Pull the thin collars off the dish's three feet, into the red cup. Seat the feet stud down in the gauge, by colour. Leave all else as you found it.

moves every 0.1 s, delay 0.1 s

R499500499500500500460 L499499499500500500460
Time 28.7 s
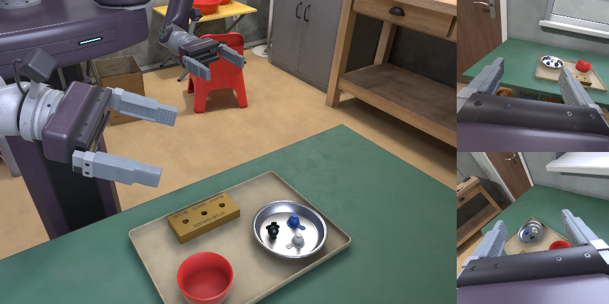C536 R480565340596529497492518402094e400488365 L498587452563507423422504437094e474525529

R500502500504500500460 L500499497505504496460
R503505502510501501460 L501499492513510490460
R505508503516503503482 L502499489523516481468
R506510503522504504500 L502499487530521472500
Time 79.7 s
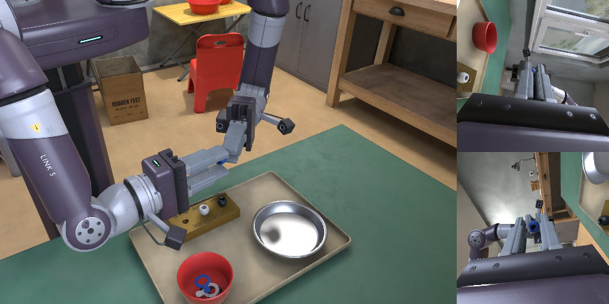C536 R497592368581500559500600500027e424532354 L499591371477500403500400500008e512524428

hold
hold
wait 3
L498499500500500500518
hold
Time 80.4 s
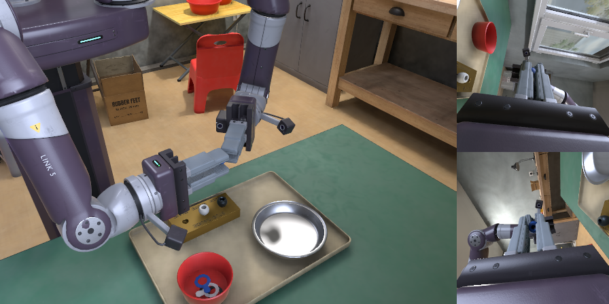C536 R497592368581500559500600500017e424532354 L499591371477500403500400500008e512524428

hold
L499499500
R496500498496498501500 L501499503503501497500
R492501494489495502500 L505499509506503491500
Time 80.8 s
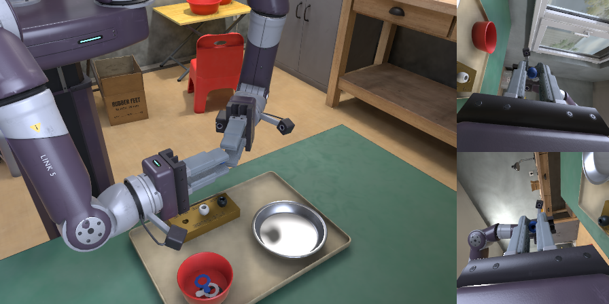C536 R497592368581500559500600500017e424532354 L499591371477500403500400500026e512524428

R489503493482492502500 L507498515510506485500
R488508495477489503500 L506499516513508481500
R488512497474488503500 L504499516515508479500
R488513499472487503500 L502499515516509478500
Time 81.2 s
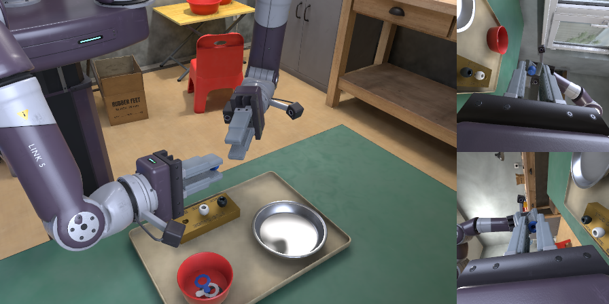C536 R494594365574516565498597477017e422526351 L501591376472517405481403489026e514514433

R487514500472487504500 L502498514516509477500
R487514500472488504500 L502498514516509477500
R488514500472488504500 L501499514516509477500
R488514501472487504500 L500499514516509477500
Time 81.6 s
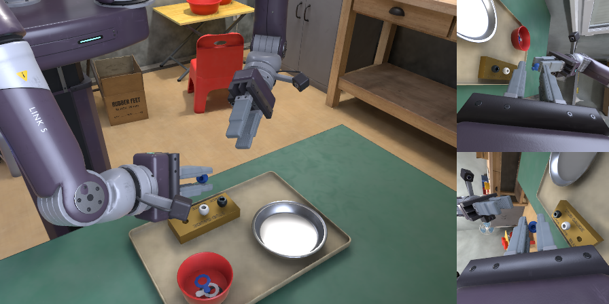C536 R489600365561546564501581441017e423517353 L503591382472546416449418473026e510497435

R488514501472487504500 L500499514517509477500
R487514501472488504500 L500498514517509477500
R487514500472488504500 L500498513516509478500
R487515500472488504500 L500499513516509477500
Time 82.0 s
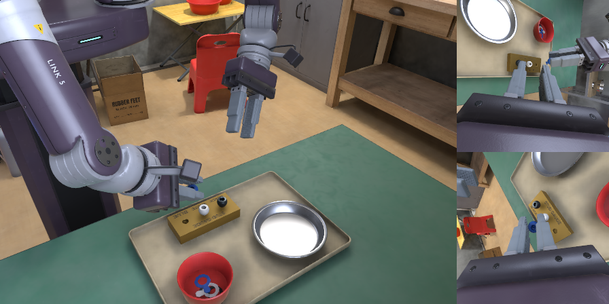C536 R485607365548572550510552415017e424508359 L503591388482571432422447466026e501483433

R488514500473488504500 L500499513516509478500
R488513501474488503500 L500499513515508479500
R489512501477490503500 L499499511514507481500
R491510501481492503500 L499498509512506485500
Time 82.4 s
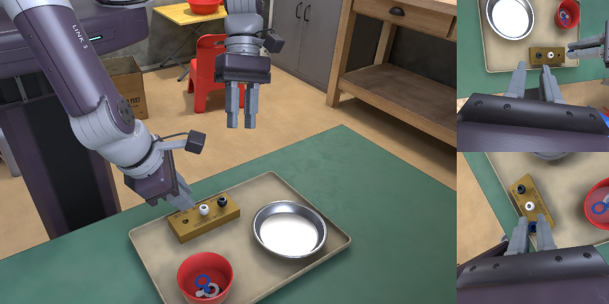C536 R480613365537589526524517405017e426503368 L504591393500586449407482468026e490475430

R494506501487495502500 L499498506508504490500
R497502500 L499499503
R498500500498499500500
hold
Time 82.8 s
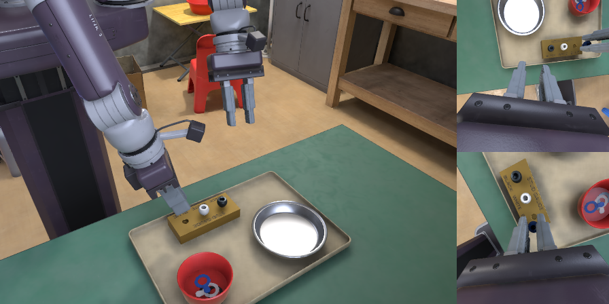C536 R478616365533594510532499405017e427502373 L504591396511591459404500473026e482473430

R499500501500500500500
R501502501
R504507502
R506510503
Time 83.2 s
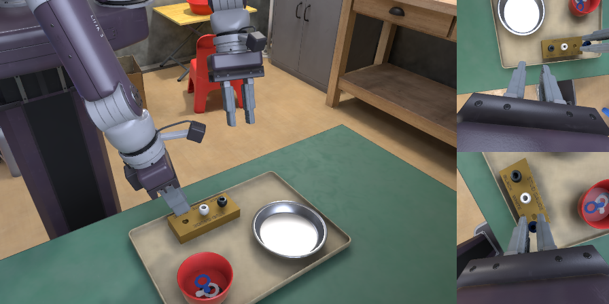C536 R478616365532594510532499405017e428502373 L504591396511591459404500473026e482473430

R505511503
R503508501
R500505500
R499502500
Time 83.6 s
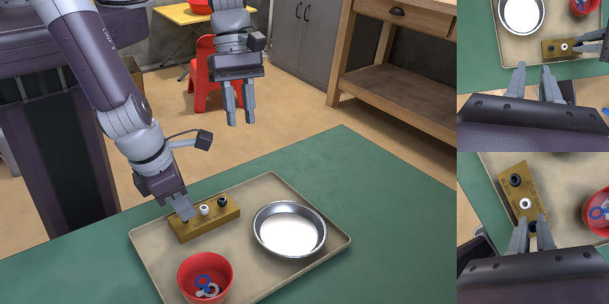C536 R481621366532594510532499405017e430507373 L505591396511591459404500473026e482473430

hold
hold
R499501501
R499502501
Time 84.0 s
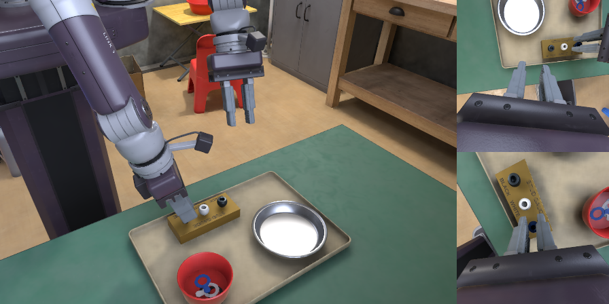C536 R481622366532594510532499405017e430507373 L504591396511591459404500473026e482473430

R499503500
R499503500
R499504500
R499504500
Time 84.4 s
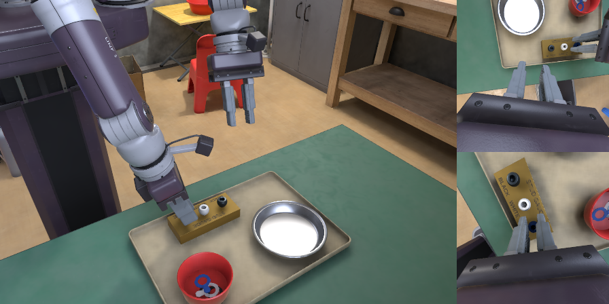C536 R481623366532594510532499405017e430509373 L504591396511591459404500473026e482473430

hold
hold
hold
R499501500500500500510
R499501500500500500509
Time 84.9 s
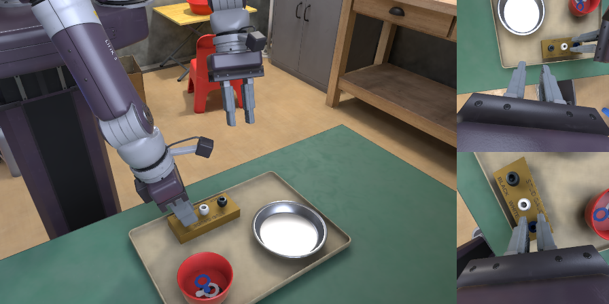C536 R481624366532594510532499405017e430510373 L504591396511591459404500473026e482473430

hold
hold
R498497501
R495491500
